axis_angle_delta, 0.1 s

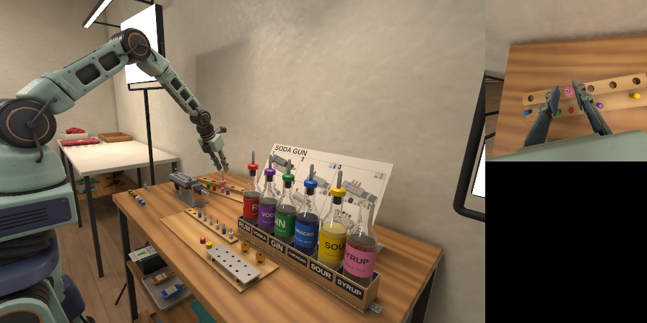R 711 187 115, 48 14 -87, 26 -97 -1, 34. Base. Camera 63 -734 422, 63 74 -24, 77 -64 1

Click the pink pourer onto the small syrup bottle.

position: 0.0 0.0 -2.2
base: 0.0 0.0 0.0
